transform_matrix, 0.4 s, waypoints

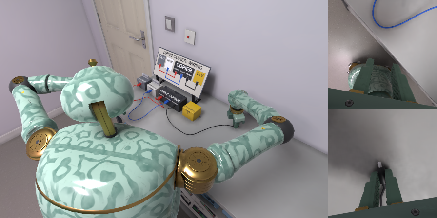R 566 -444 15, 6 -16 -99, -97 -23 -2, 11. L 446 170 137, 18 -20 -96, 1 -98 21, 30. Base. Camera -153 -223 779, 71 18 -68, 20 -98 -5
right matrix: 0.219 -0.974 0.056 0.566 -0.961 -0.225 -0.160 -0.444 0.168 -0.019 -0.986 0.015; gripper: 0.011
left matrix: 0.983 0.012 0.184 0.446 0.050 -0.978 -0.200 0.170 0.178 0.206 -0.962 0.137; gripper: 0.030
base: 0.000 0.000 0.000

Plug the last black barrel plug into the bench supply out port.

right matrix: 0.219 -0.974 0.056 0.566 -0.961 -0.226 -0.160 -0.442 0.168 -0.019 -0.986 0.027; gripper: 0.000
left matrix: 0.983 0.012 0.184 0.445 0.050 -0.978 -0.200 0.171 0.178 0.206 -0.962 0.137
